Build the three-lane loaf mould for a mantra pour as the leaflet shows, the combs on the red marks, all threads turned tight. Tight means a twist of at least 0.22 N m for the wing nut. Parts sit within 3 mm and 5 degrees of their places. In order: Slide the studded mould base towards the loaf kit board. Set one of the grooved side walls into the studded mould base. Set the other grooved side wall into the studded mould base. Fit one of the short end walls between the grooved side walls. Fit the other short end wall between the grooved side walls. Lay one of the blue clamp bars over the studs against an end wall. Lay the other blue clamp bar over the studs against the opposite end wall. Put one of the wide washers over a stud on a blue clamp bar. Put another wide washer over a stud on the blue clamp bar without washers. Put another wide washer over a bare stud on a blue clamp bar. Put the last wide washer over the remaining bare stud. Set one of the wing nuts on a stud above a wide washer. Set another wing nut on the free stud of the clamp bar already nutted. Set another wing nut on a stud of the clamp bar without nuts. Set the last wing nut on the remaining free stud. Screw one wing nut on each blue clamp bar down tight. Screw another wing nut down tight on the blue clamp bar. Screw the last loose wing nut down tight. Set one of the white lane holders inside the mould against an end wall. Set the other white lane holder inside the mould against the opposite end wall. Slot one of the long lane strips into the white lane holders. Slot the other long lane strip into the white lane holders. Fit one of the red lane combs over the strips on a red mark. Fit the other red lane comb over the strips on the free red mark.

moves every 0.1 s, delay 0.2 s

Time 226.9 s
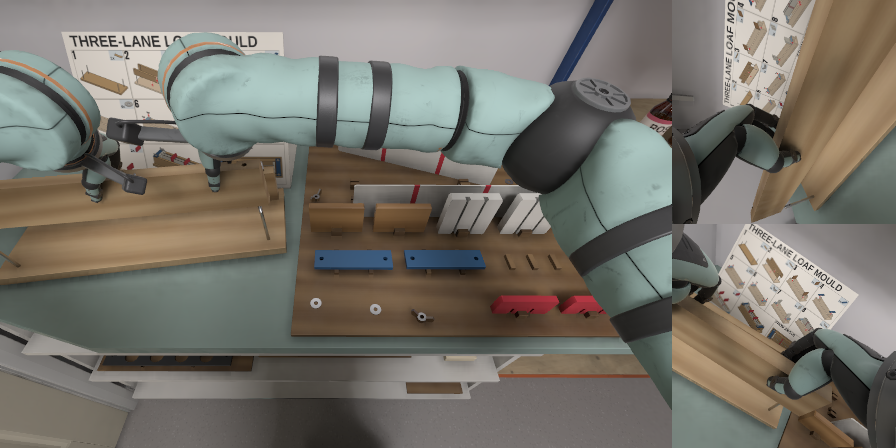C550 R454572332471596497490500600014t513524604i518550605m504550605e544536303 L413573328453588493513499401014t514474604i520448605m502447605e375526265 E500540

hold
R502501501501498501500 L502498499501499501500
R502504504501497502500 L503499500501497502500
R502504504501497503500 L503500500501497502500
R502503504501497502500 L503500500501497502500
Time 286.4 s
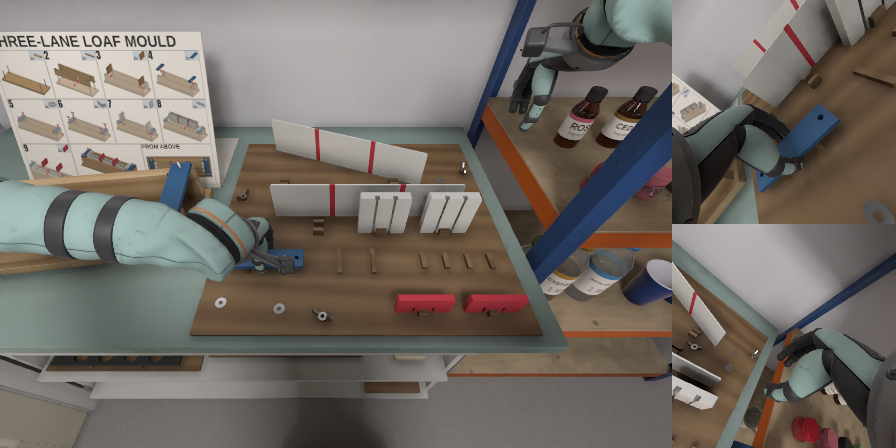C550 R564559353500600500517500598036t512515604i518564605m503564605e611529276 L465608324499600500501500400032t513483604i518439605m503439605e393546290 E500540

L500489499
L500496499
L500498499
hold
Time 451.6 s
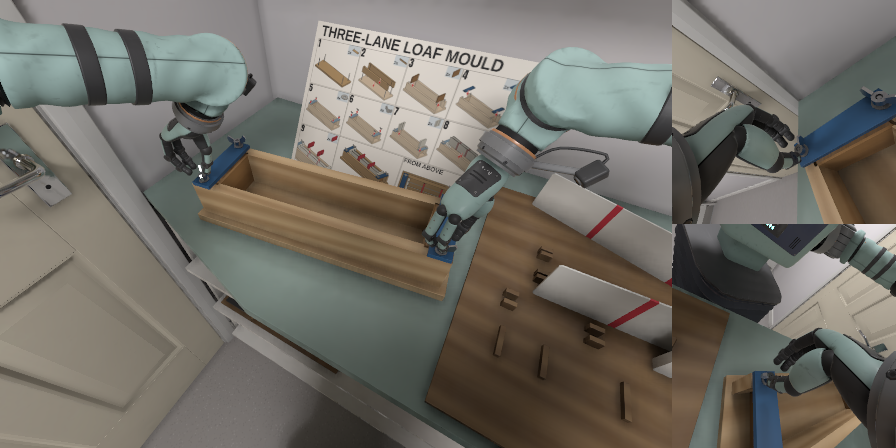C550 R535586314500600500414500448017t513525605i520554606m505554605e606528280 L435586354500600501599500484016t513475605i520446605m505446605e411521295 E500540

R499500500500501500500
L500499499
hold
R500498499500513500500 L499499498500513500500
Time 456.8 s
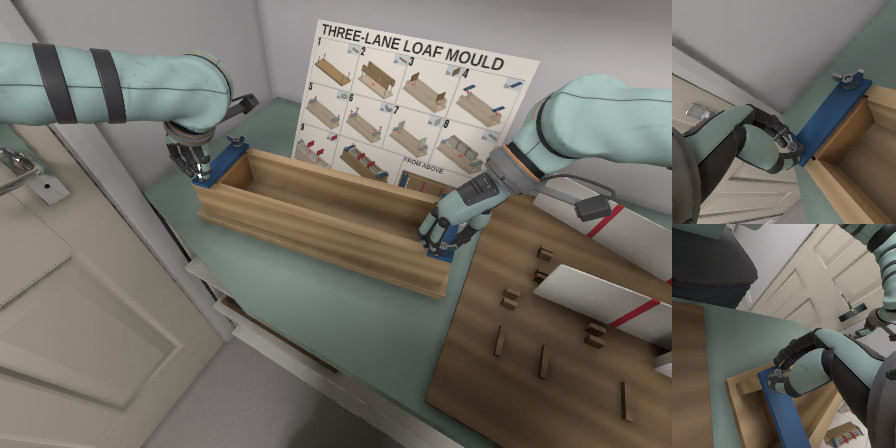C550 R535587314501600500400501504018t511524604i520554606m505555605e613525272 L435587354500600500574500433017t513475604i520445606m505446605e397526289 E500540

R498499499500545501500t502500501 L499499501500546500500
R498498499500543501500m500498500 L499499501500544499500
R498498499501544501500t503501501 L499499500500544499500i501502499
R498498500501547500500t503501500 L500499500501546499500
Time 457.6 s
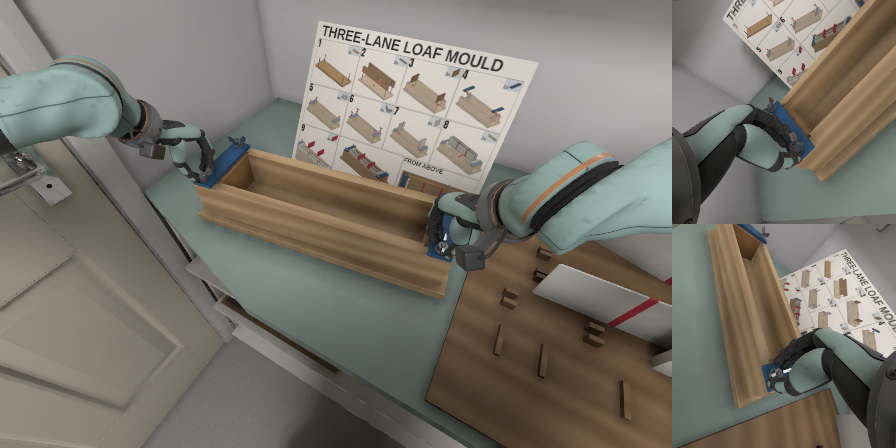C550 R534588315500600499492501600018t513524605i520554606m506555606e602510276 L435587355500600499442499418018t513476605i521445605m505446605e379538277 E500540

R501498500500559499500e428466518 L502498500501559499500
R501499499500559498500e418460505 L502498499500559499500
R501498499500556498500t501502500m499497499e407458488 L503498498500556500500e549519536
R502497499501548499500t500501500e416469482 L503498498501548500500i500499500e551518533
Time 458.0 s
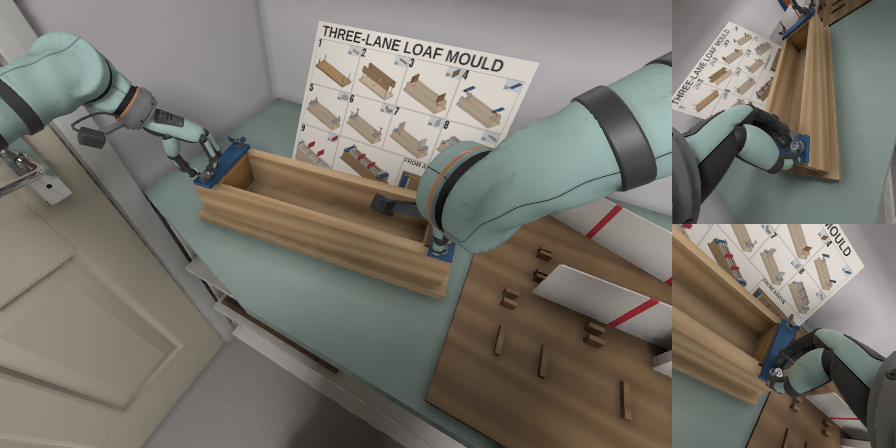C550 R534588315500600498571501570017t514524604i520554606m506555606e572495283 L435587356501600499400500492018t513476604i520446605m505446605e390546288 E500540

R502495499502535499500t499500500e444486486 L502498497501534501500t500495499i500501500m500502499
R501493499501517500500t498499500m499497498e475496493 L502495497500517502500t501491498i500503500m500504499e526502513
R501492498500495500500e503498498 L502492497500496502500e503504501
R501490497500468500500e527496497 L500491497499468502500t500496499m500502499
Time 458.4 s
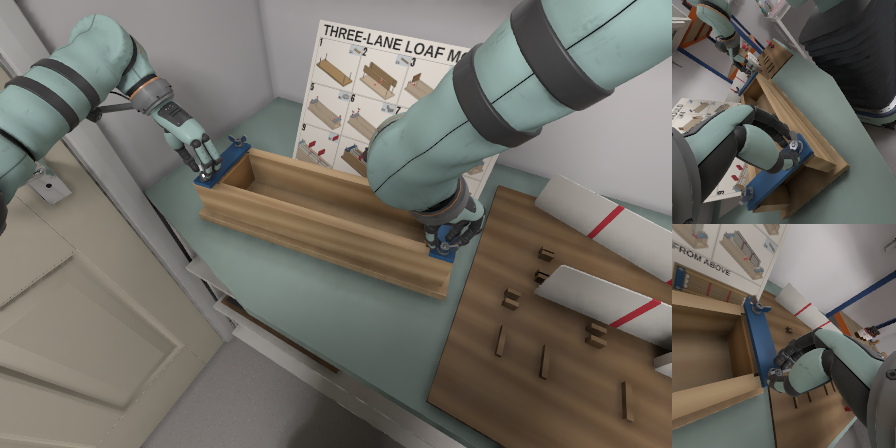C550 R535586316500600499597500526017t514525604i520554606m505555606e548486276 L436586355501600500409501542015t513474604i520445605m505448605e405551297 E500540

R500490496500449500500m500497499e553501499 L499490497500449501500t499499500i500501500
R498492496500443500500m501500500e575515504 L498491497501442500500t499505501i500498500m500496501
R500493498501442501500m501502501 L499492499500441500500
R502496500500442501500 L501495500500441500500
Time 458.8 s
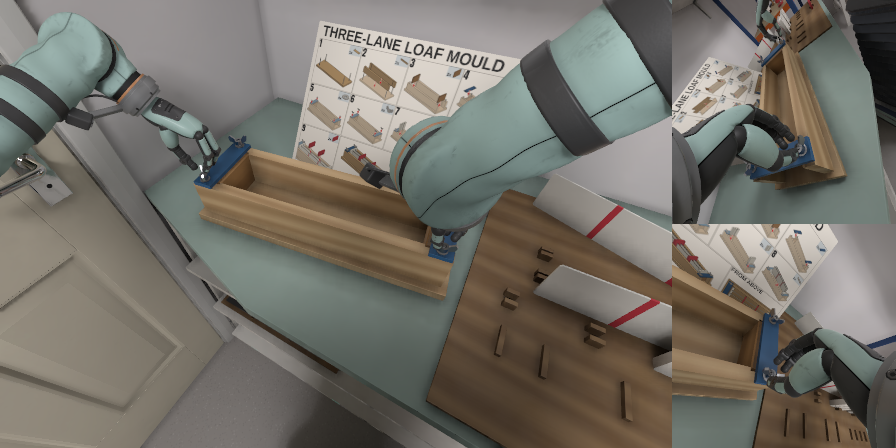C550 R534583315501600499560500580016t513524604i520554606m505552604e569487276 L435583356500600500402499478010t513471604i520448605m505449604e389552286 E500540

R502498499500442501500m500502501 L501497499501441500500
R502498497500441501500 L500497497501442499500
R502498497500443500500 L500497496501444499500
R502499498500451500500 L500498498501450500500
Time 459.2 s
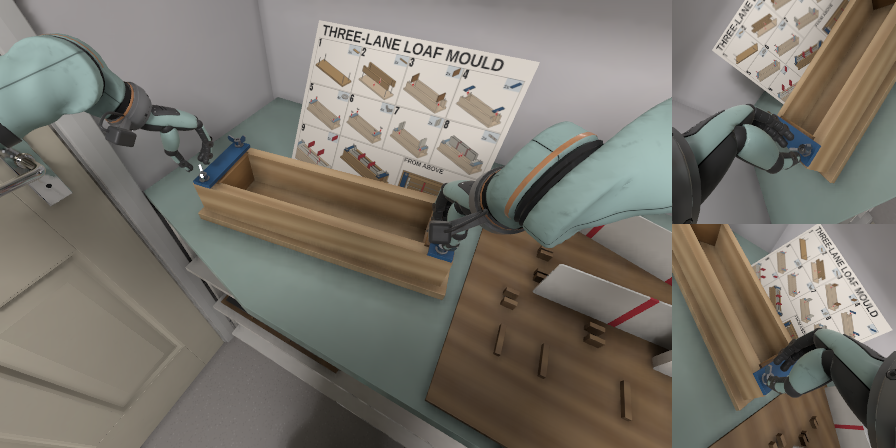C550 R534582315501600499487501599017t513524604i520554606m505554605e594497272 L435583355499600499447499415016t513475604i520446605m505446605e380547278 E500540

R501500499500456501500e521521492 L500499499501456500500
R501499500500457501500e520532500 L500499499500457500500
R501499500500457501500e517537507 L501498498500456500500
R502499499499455501500 L501498498500454500500
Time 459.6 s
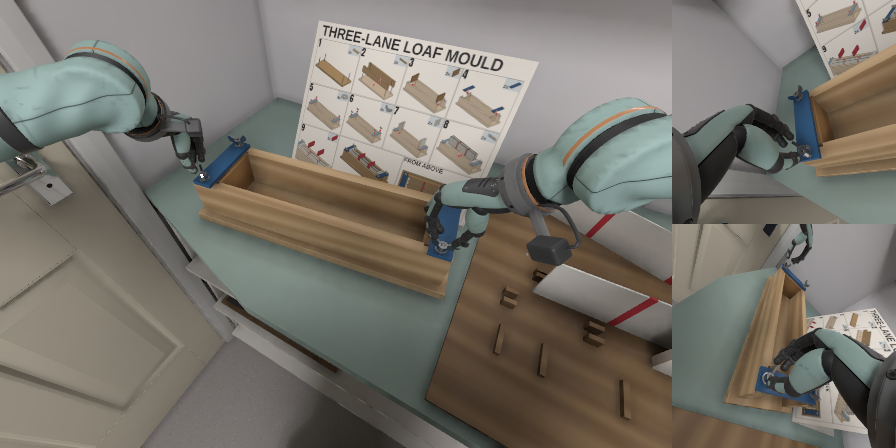C550 R535582314502600501418501557017t513524604i520554606m505554605e612511265 L435582355501600500526500403017t513475604i520446605m505446605e384539282 E500540

R502499498499449501500 L502498498499449500500e538479526
R501499498499445501500 L501499497499446501500
R500500499500452501500 L501499498500452501500
R499501500500462501500 L502502498499462501500e543472515
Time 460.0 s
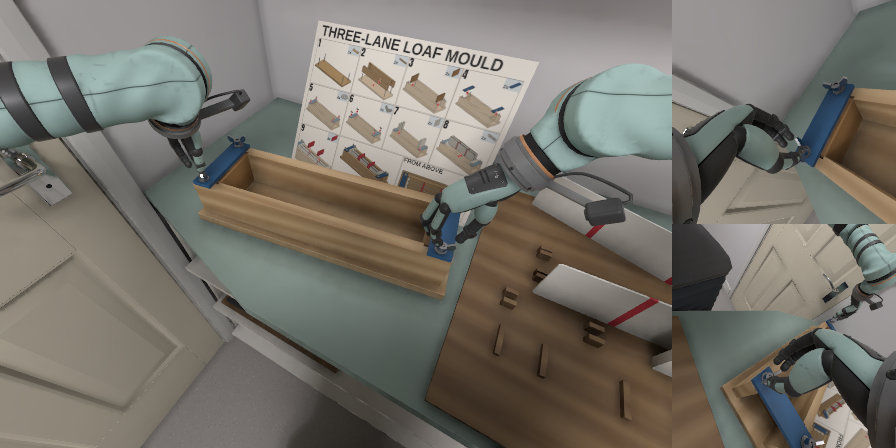C550 R535582314501600500401501485017t513524604i520554606m505554605e611523274 L435583354501600501585500447017t513475604i520446605m505446605e398531292 E500540

R499506499500476500500 L501505498499475501500e535472508
R500512498500490500500 L499509499e518489503
R500510498 L499509498500498500500e507503504
R499504498
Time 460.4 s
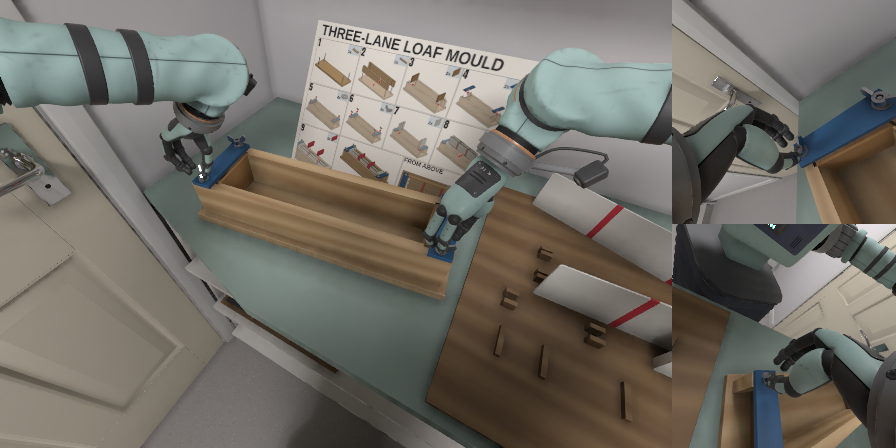C550 R535586314499600500414500449017t513524604i520554606m505554605e606527280 L435586354499600500599501484017t513475604i520446605m505446605e411521295 E500540

R499500499
L500499499
hold
R500499498500516499500 L500499499500516499500
R499499498500540499500 L499499499500540499500
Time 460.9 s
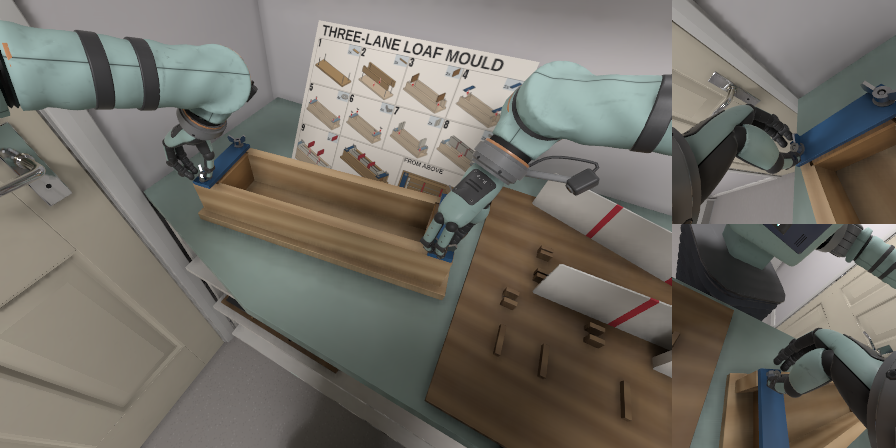C550 R535587314500600500414500449017t513524604i520554606m505554605e607527281 L435587354500600500599500484017t513475604i520446605m505446605e412522296 E500540

R498498498500554499500e516484473 L498498498500554499500
R497497498500558499500 L498497499501558499500
R497498499501554500500t501501500e502473481 L498498500501554500500i500502500
R498498500501546501500 L499498501501546500500
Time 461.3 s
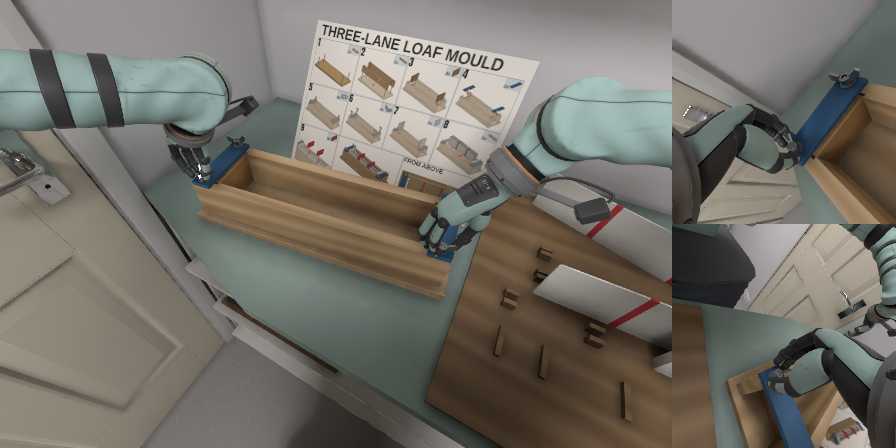C550 R535587314502600499400502509018t512524604i520554606m505555605e613521270 L435587354501600499571499430018t513475604i520444605m505446605e393529288 E500540

R499498499500541501500m500498500 L500499501500542499500i500503500
R499498499500542500500t502502500 L500499500500542499500
R499498500501544500500 L500499500500543500500t499500500
R499498501502546500500t503502500 L500499500500546500500
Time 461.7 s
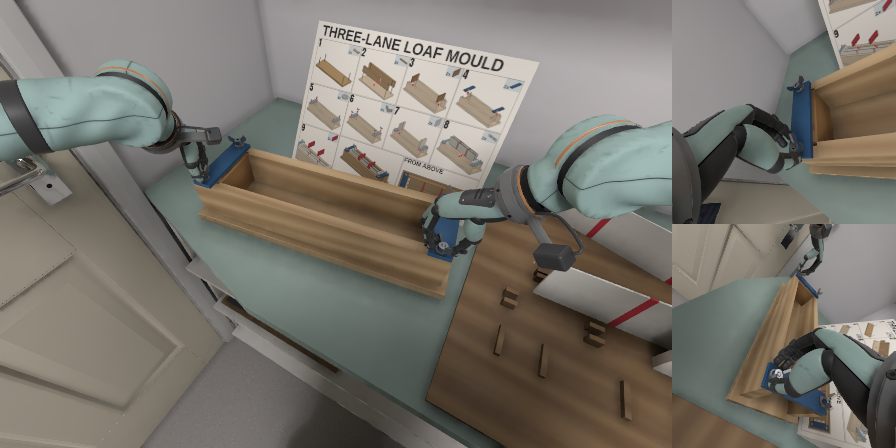C550 R535587314501600498429502571018t511524605i520554606m506555606e611513268 L435587355500600499508499400018t513476604i520445605m505446605e382534279 E500540

R499498501501551500500 L500499500500550499500t499500500i500503500
R499498501501555500500 L501499501500554500500
R500498501501557499500m499497499 L501499501500557500500t498499500
R501498501500558498500e431469522 L501499500500559500500i500503499
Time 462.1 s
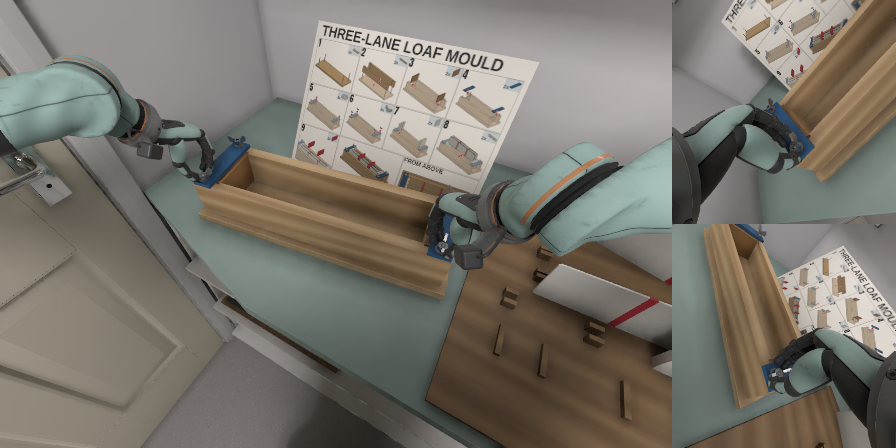C550 R534587315499600498485502599017t513525605i520554606m506555606e603509275 L435587355500600499448499414018t513476604i520445606m505446605e379538276 E500540

R501498500499559498500e426469512 L502499499500560499500i500502499
R502499499499558498500m500497498e409461494 L503498498500558500500e546516537
R503498499500550498500t500500499e410465483 L503498498501550500500e550515534
R502495500502539498500t499499500e433482485 L502497497501539501500e547509527
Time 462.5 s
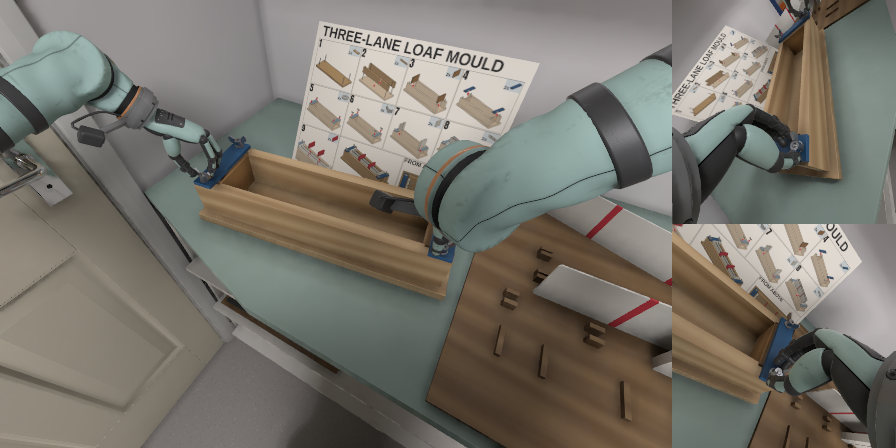C550 R534588315498600499566502575017t514525605i520554606m505555606e576496283 L436587356500600499401500485017t513475604i520446606m505446605e389547287 E500540

R501493499501522499500m500497499e466494492 L502496496500523502500
R501492498500503500500t499499500 L502494497500504502500
R500491498500476500500 L501491497500476502500i500501499e480508490
R499491497500453500500e549500500 L499490497500453501500t500499500e460513475
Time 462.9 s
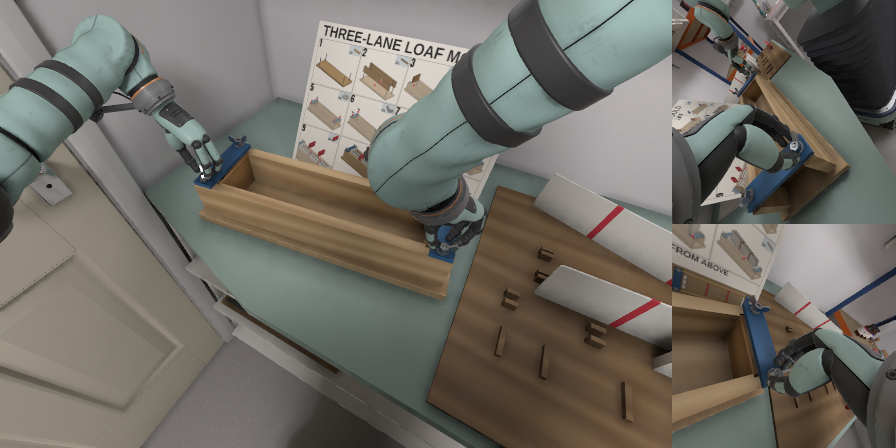C550 R535587316499600500596501526018t513524605i520554606m506555605e548485276 L436587355501600500409501542017t512476605i520447605m505446605e404551296 E500540

R498491496500443500500m499500500e578515507 L498490498500443500500t501500500i500499500e456508469
R500492497500442500500m500502501e590530506 L499491499500441500500i500498501
R502495499501442501500 L501494499500441500500
R502497499501441501500 L501496499501441500500
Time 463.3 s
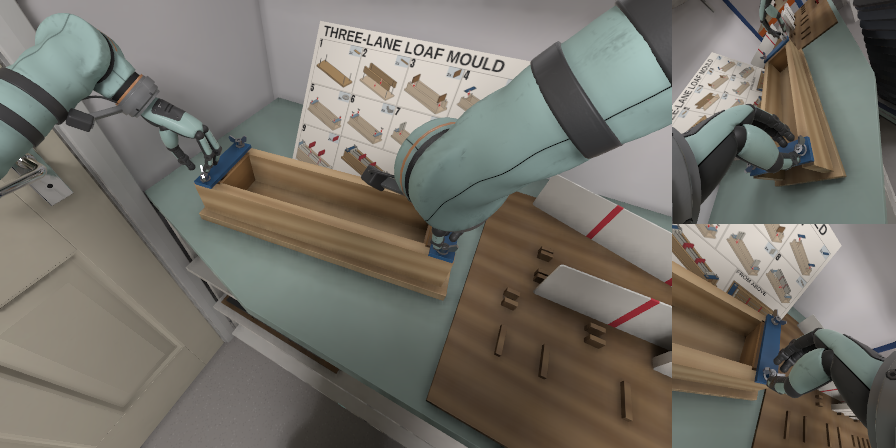C550 R534583315500600499557501582016t513524604i520554606m505552604e578490277 L436584356499600499403499474016t512475605i520447605m505446605e387553284 E500540

R502498498500442501500 L500497497501443500500
R502498497500444500500 L500498496501445499500
R502499498500449500500 L500498497501449499500
R501499499500454501500 L500498499501453499500
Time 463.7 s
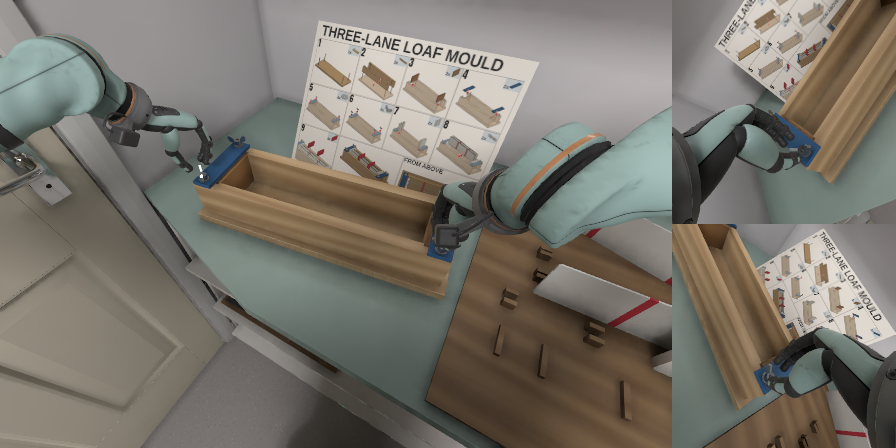C550 R534582315500600499483501599017t513524604i520554606m505554605e600502271 L435582355499600499450499414017t512476605i520446606m505446605e379547277 E500540

R501499500500456501500e517524497 L500499499500455500500
R501499500500455501500e516536506 L500499498499454500500
R502499500499453501500e510536513 L502498498500453500500
R502499499499449501500 L502498498500450501500
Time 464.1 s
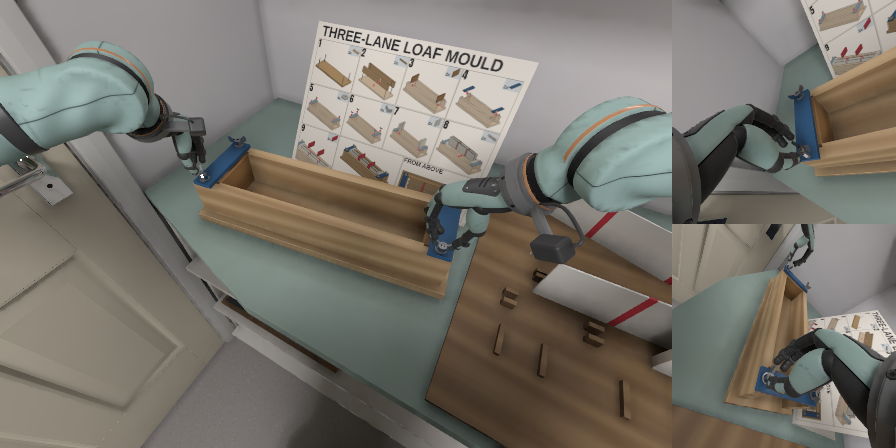C550 R535582315502600500416502555017t513524604i520554606m505554605e613516266 L435583355501600500529499404017t512476605i520446606m505446605e386540284 E500540

R501499498500445501500 L502498498499445501500e545473527
R500500499500450501500 L501499498499450501500
R500501499500460501500 L502501497499460501500e541470514
R499505498500472500500 L501504497500472500500
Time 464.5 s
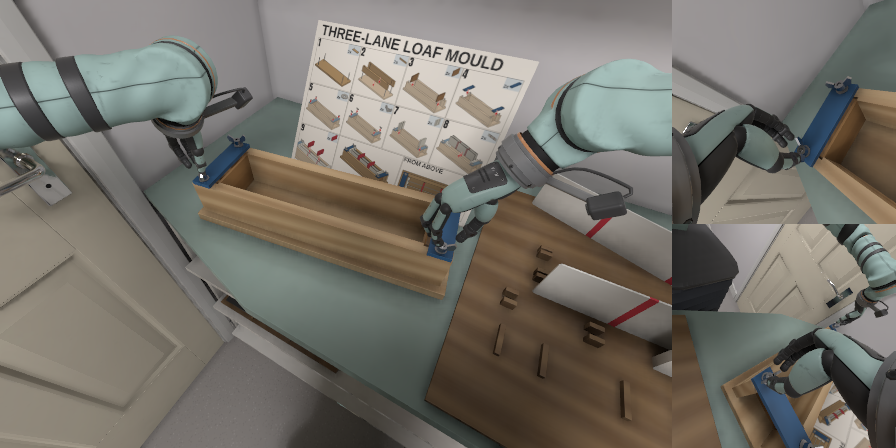C550 R535582314501600500402501480017t513524604i520554606m505554605e610525276 L435582354501600500588499452017t512476605i520446606m505446605e401530293 E500540

R499511498500487499500 L499508498501487500500e521483504
R500511498 L499510499500497500500
R500505499 L500505499
hold
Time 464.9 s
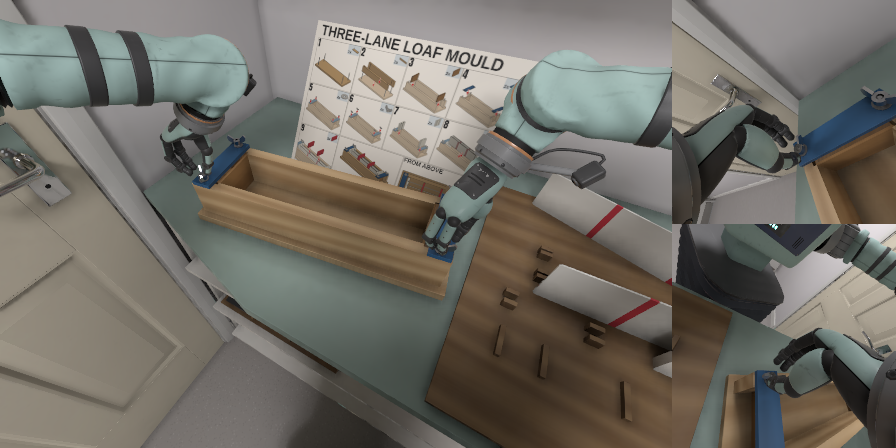C550 R535586314501600500414500449017t513524604i520554606m505554605e607528281 L435586354500600501599500484017t512476605i520446606m505446605e410522295 E500540

R499499499
hold
hold
R499498498500525501500 L498498498500525500500
R498498497501550501500e521488471 L497498498500549500500
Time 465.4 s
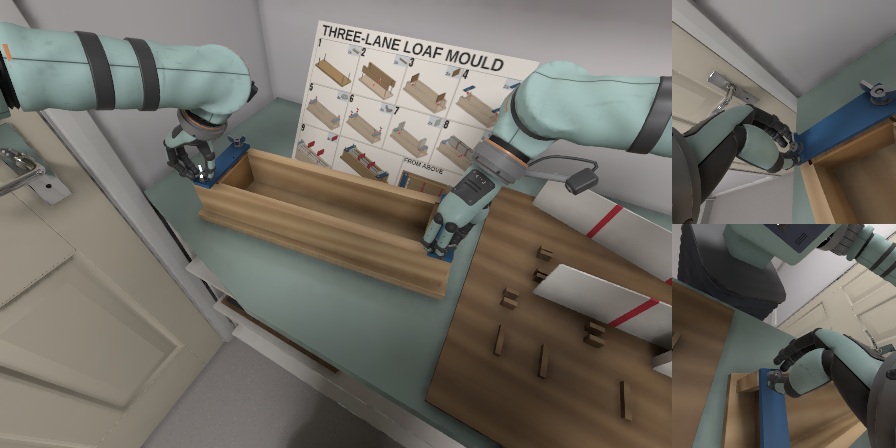C550 R535587314501600500414501449017t513524604i520554606m505554605e607529281 L436587354500600500599500484017t512476605i520446606m505446605e411522296 E500540

R498498496501557500500 L497497497501556500500
R498498498501556500500t501501500 L497497498501556499500
R498498499500551501500e500477485 L498498500500551500500i500502499
R498498499500545501500 L499499501500545500500
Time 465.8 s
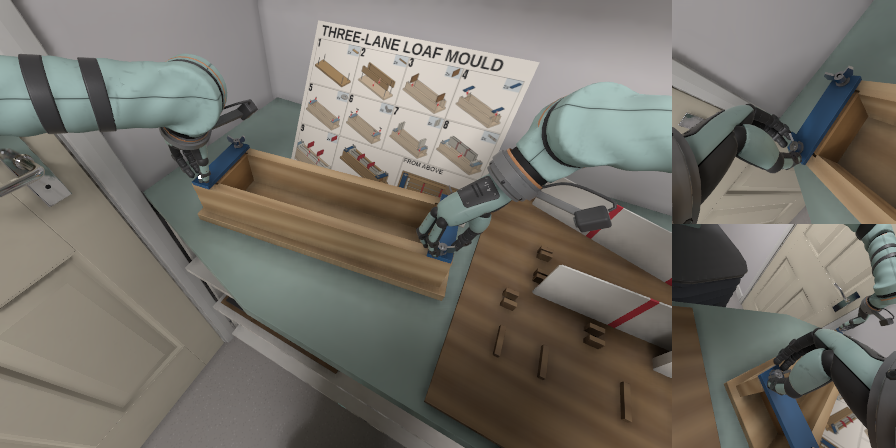C550 R535588314502600500401502516018t511524604i520554606m506554605e614522269 L435587354500600500566500425018t514476605i520444606m505446605e391529286 E500540

R498498499500543500500 L499500501500543499500
R498498499501545500500t503501500 L500499500500545499500
R498498500502547501500 L500498500500546499500t498499500i500502500
R499498500501549501500t503501500e472485524 L500499500500549499500
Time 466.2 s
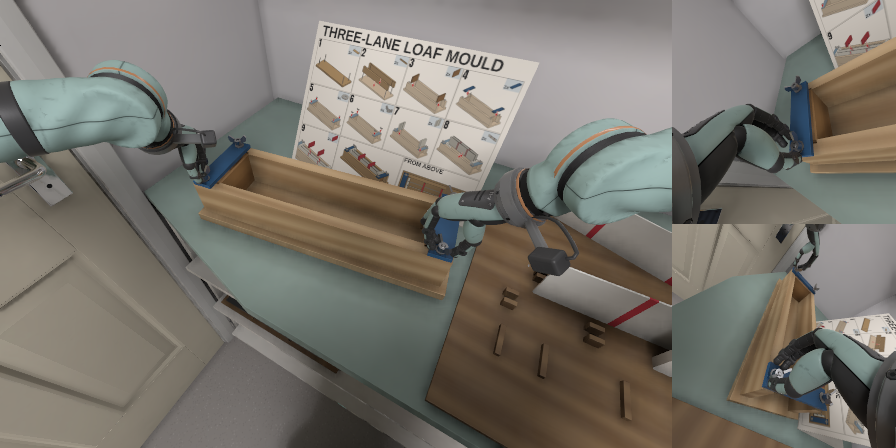C550 R535588314501600499428502569018t511524604i520554606m506555606e613516267 L435587354499600499510500401018t514476605i520445605m505446605e383534280 E500540

R499498501501553500500t503502500 L501499500500553499500t499499500
R499498501501557499500m499498499 L501499501500556499500i500503499
R500498501501558499500m499497499 L502499500500558499500t501500500i500504499
R502498501501558499500 L503499499501558499500
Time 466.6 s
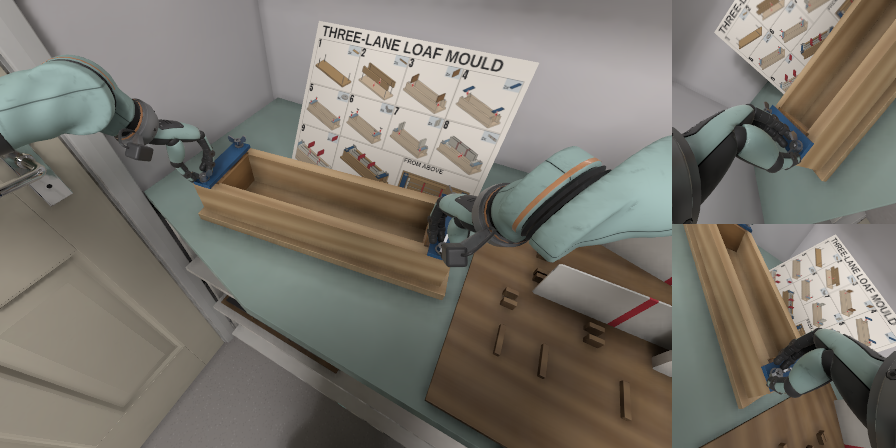C550 R534588315500600499506501600018t513524604i520554606m506555606e595507280 L435587355499600499432499427017t512475605i520445606m505446605e380542278 E500540

R502499498499557498500e415458501 L503498498501557500500
R502499497499553499500t500501500e402452483 L503497497501553500500e546513535
R502496499502546499500t499500500m500497499e417470480 L502497496500545500500e548513531
R501494499502532499500t498499500e448489487 L501497496500532501500e540508523
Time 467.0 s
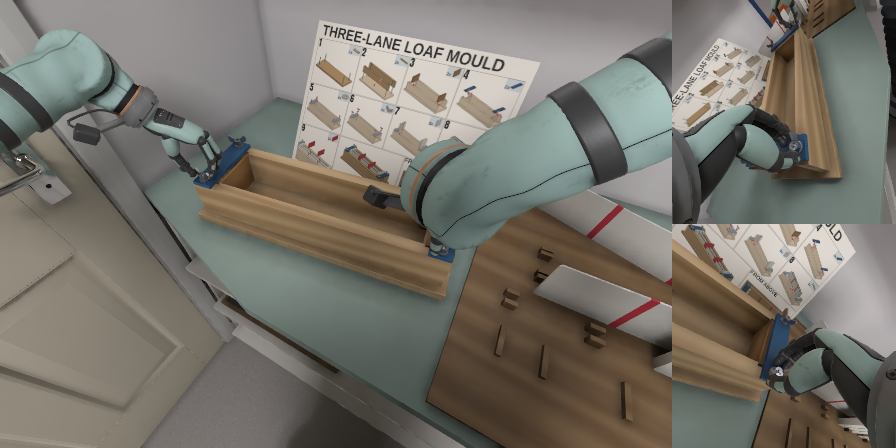C550 R534588315500600498573501568017t515525604i520554606m505555605e570495283 L435587355500600500400500495017t513476605i520446605m505446605e390547287 E500540

R501493499501515500500e478497494 L501495497500515502500
R502492498500493500500 L501492497500493502500e498504499
R500491497500466500500 L500491497500466501500e471511483
R498491496499447500500e559503502 L498490498500447501500e456510471
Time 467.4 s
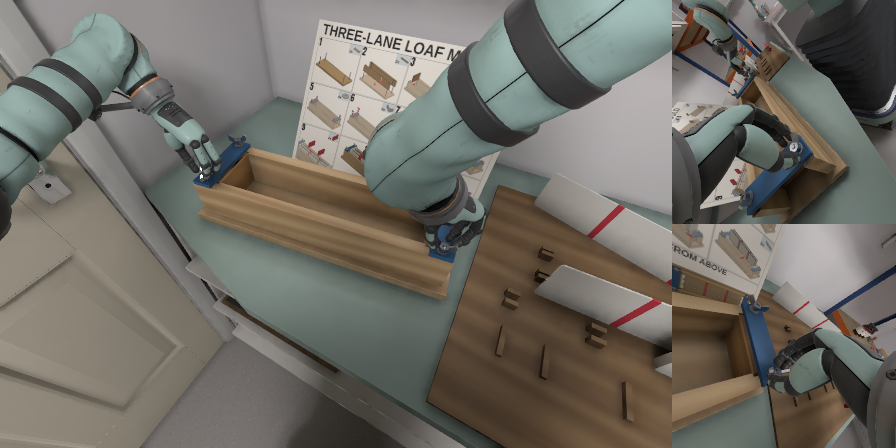C550 R535586315500600500596500528017t513525604i520554606m505554605e548485275 L436586355501600499408501540017t513476605i520447605m505446605e402551295 E500540

R498491497500442500500m500501500e587521509 L497490498500441500500i500499500
R501494499501442501500e589530503 L500493499501441500500i500498501
R503496499501442501500m500502501 L501495500501441500500
R502497498500442500500 L500496498501442499500
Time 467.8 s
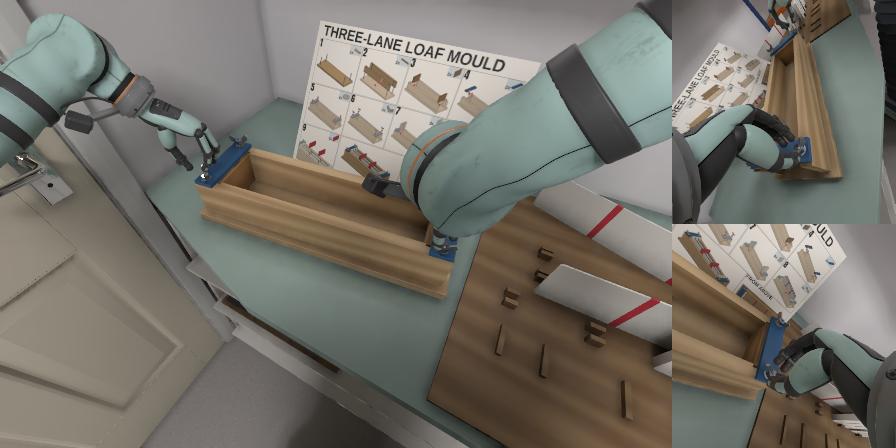C550 R534583315501600499558500581016t513525604i520554606m505552604e571487276 L435583355500600499403499475016t513476605i520448605m505446605e388554286 E500540

R502498497500443500500 L500497496501443499500
R502499497500446501500 L500498497501446499500
R502499498500452501500 L500498498501453499500
R502499500500457501500e517516491 L500499499500457500500
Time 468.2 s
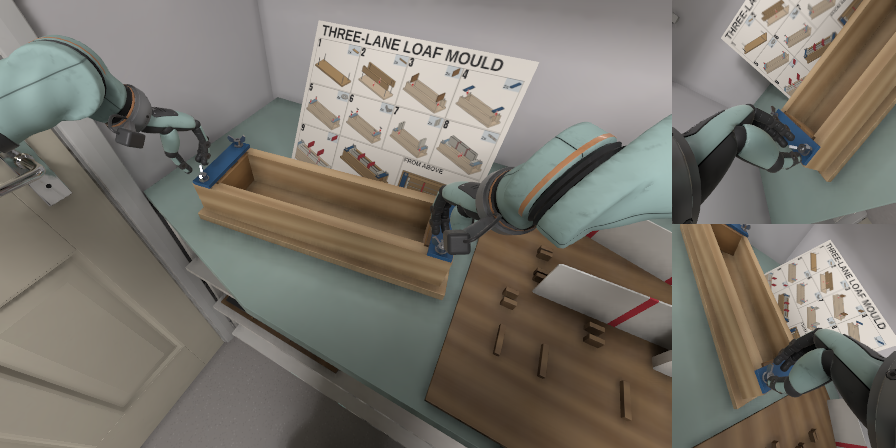C550 R534582314501600499475501597017t513525604i520554606m505554605e601501270 L434582355499600499458499409017t513475605i520446606m505446605e378546277 E500540

R501499501500459501500e516525500 L500499499500458500500
R501499500500458501500e516535507 L501498498500458500500
R502499499500457501500e509534513 L501498497500457500500
R502499498500452501500 L502499497499452500500
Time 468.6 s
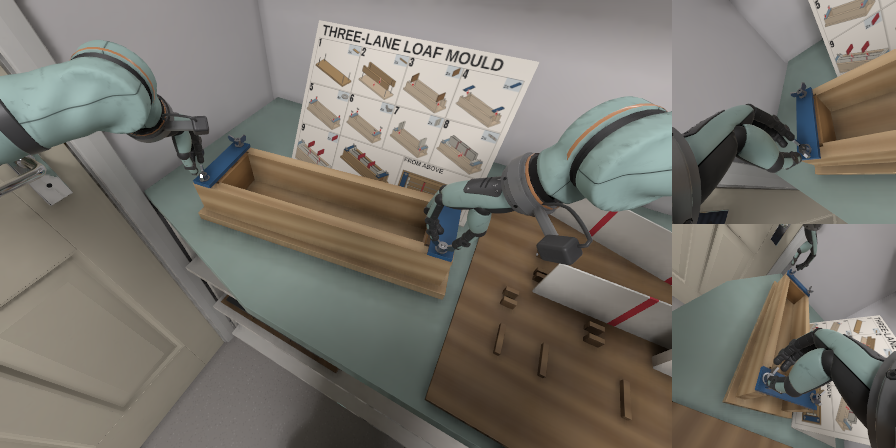C550 R535582314501600500415501552017t513525604i520554606m505554605e613515266 L435583354500600500532500405017t513475605i520446606m505446605e386540284 E500540

R501499498500446500500 L502499498499446500500e544475527
R500500499500449501500 L501499498500449501500
R500501499499458501500 L502502498499459501500e545465515
R500505499500473500500e489505515 L501505498499473500500e539465508
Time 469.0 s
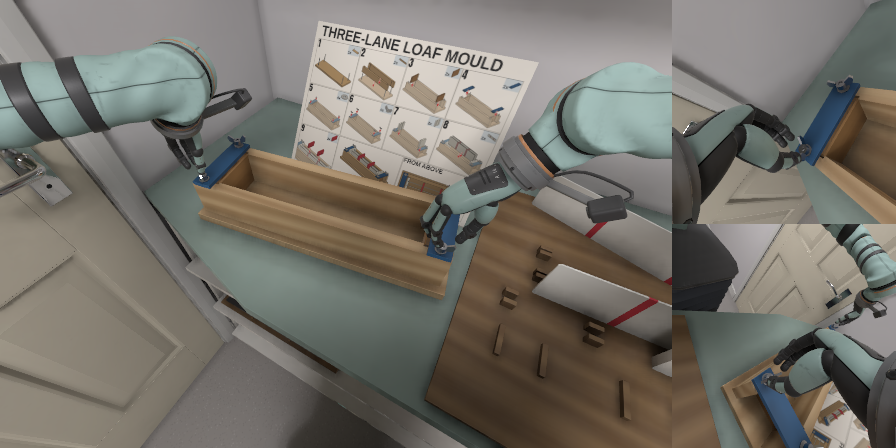C550 R535582314500600500402500480017t513525604i520554606m505554605e610524276 L435583354500600500588500453017t513475605i520446606m505446605e401530293 E500540

R500512498500488499500e492507511 L499508498501487500500e522484505
R499511497500497499500 L500509497
R499505498 L499505498
hold
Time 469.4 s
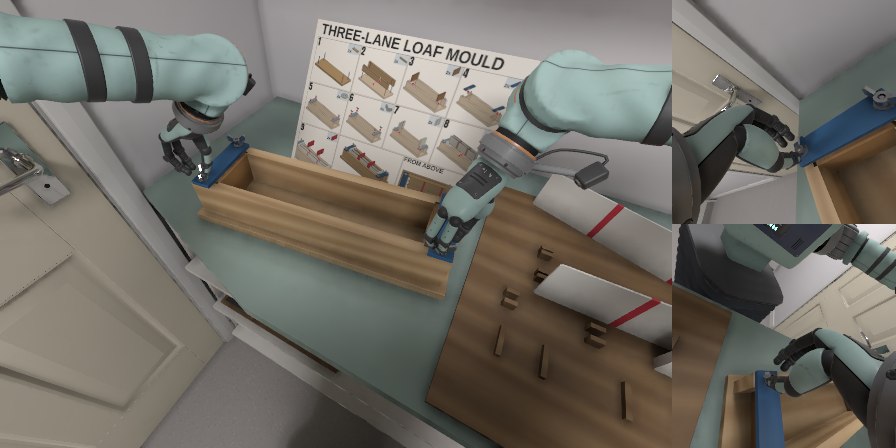C550 R535585314499600500414499448017t513525604i520554606m505554605e606526280 L435585353500600500599500484017t513475605i520446606m505446605e411520295 E500540

hold
hold
R499499500500525500500 L500499500499525500500
R498499500501550499500 L500499501499550500500
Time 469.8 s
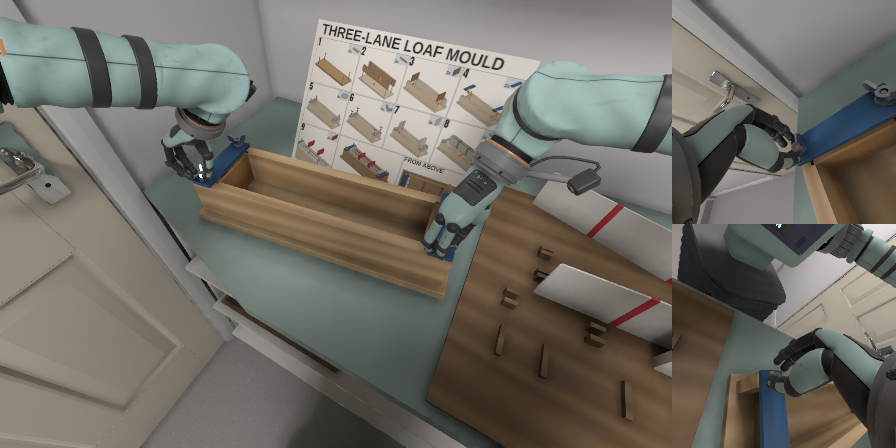C550 R535587314500600500414500448017t513525604i520554606m505554605e607527280 L435587353500600500599500484017t513475605i520446606m505446605e411521295 E500540

R497498499501557499500e516482472 L498498499500557500500
R497497499501556500500 L498498499501556499500i500500499
R497498499501551501500e498473485 L498498500501550499500i500501499
R498499499500544501500t501501500 L499499501500544500500i500502499
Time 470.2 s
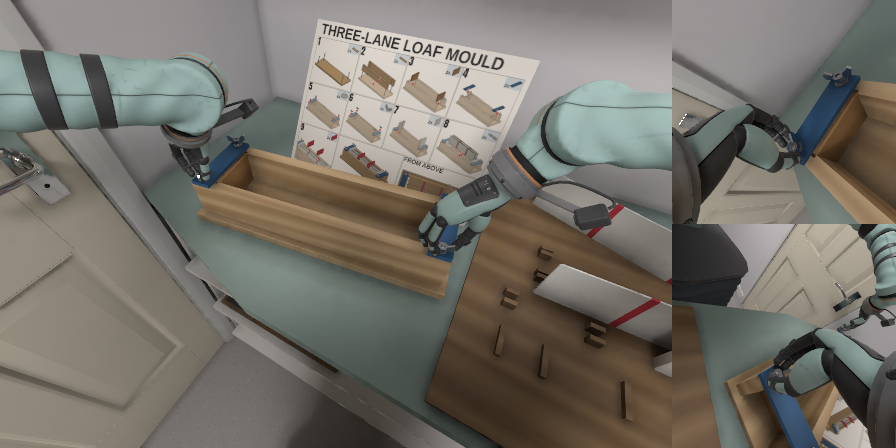C550 R535588314502600500401502516018t512524605i520554606m505555606e613521270 L435587354499600499566500425018t513475605i520445606m505446605e392528287 E500540

R499498499500541501500 L500499501500541500500
R499498500500542500500t503502500 L500499501500542499500t499500499
R499498500501544500500 L500498500500545499500t499500499i500502499
R499498501501548500500e473484522 L500498500500548499500
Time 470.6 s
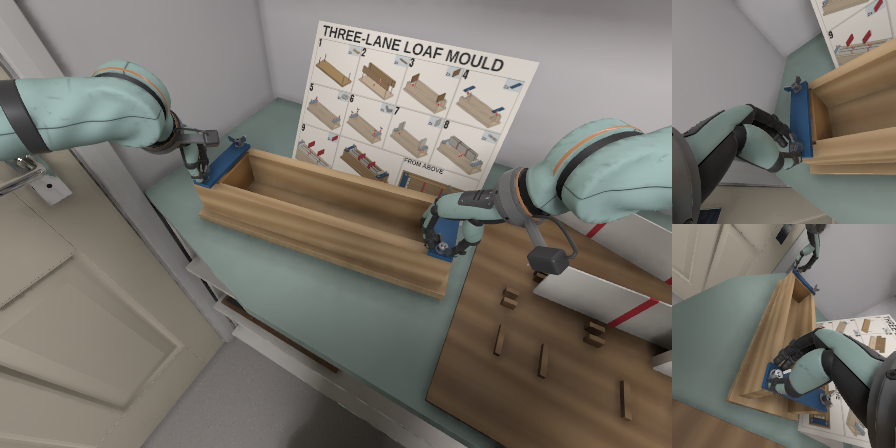C550 R534588314500600499433501574018t511524605i520554606m505555606e610513268 L435588355499600499504499400018t513476605i520445605m505446605e382534278 E500540

R499498501500553499500m500498499 L500499500500552500500i500502500
R499498501500556499500t503501500 L500499500501555500500t499499500
R500498501501557499500 L501499500501558499500
R501498501501559498500 L502499500500559499500
